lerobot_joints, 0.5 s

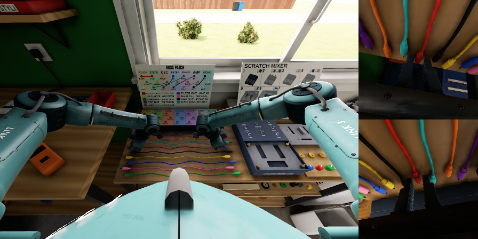R joints 86 19 -126 86 75 -88 -17, 450 -227 21, 1 -60 -80, 100 1 0, 17. L joints 82 23 -120 87 70 -92 -18, 446 238 21, -1 60 -80, -100 -1 0, 17. Torso joints 371. Base. Head 0 46. Camera 110 0 560, 70 0 -72, 0 -100 0
{"right_j1.pos": 85.6, "right_j2.pos": 19.1, "right_j3.pos": -126.2, "right_j4.pos": 86.2, "right_j5.pos": 75.0, "right_j6.pos": -87.6, "right_j7.pos": -16.6, "right_grip.pos": 16, "left_j1.pos": 81.6, "left_j2.pos": 23.5, "left_j3.pos": -119.8, "left_j4.pos": 87.4, "left_j5.pos": 70.0, "left_j6.pos": -92.0, "left_j7.pos": -17.8, "left_grip.pos": 16, "t1.pos": 370.7, "forward.pos": 0.0, "left.pos": 0.0, "turn_left.pos": 0.0, "pan.pos": -0.1, "tilt.pos": 45.9}

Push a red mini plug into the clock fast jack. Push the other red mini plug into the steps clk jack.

{"right_j1.pos": 84.4, "right_j2.pos": 18.5, "right_j3.pos": -126.3, "right_j4.pos": 84.7, "right_j5.pos": 74.6, "right_j6.pos": -87.0, "right_j7.pos": -16.6, "right_grip.pos": 0, "left_j1.pos": 80.6, "left_j2.pos": 23.1, "left_j3.pos": -119.9, "left_j4.pos": 86.2, "left_j5.pos": 69.4, "left_j6.pos": -91.0, "left_j7.pos": -18.0, "left_grip.pos": 0, "t1.pos": 370.4, "forward.pos": -0.1, "left.pos": 0.0, "turn_left.pos": 0.0, "pan.pos": 0.0, "tilt.pos": 45.8}
